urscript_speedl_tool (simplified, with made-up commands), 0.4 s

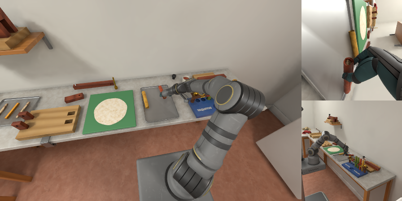R 88 584 538, -11 81 58, -98 0 -18, 10, tips 13 23 105, 12 55 105, 6 36 57. Base. Head -10 50. Camera 630, 0 77 64, 100 0 0

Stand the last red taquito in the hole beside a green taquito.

speedl(in_tool([-0.116, 0.002, -0.129, 0.00, 0.00, 0.00]), a=5)
rq_move(255)
set_thumb([0.000, 0.000, 0.000])
set_index([0.000, 0.000, 0.000])
set_middle([0.000, 0.000, 0.000])
set_base([0.000, 0.000, 0.000])
set_head([0.00, 0.00])
